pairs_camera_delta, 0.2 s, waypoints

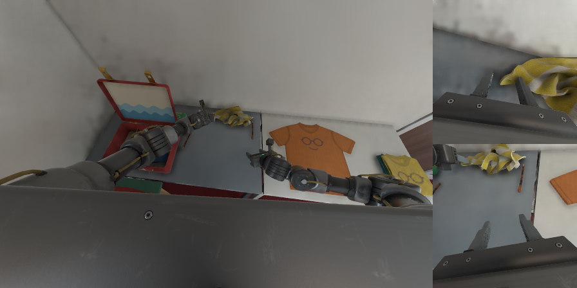R 193 46 732, -16 -21 96, 97 -22 11, 60. L -54 -185 950, 9 -25 96, 99 9 -7, 50. Base. Head 3 61. Camera 767, 0 -48 -88

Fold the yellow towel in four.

R: position x=+0 y=+0 z=+0 | L: position x=+0 y=+1 z=+2 rotation rx=-0.1 ry=+0.0 rz=+0.0 | base forward=+0 left=+0 turn_left=+0.0
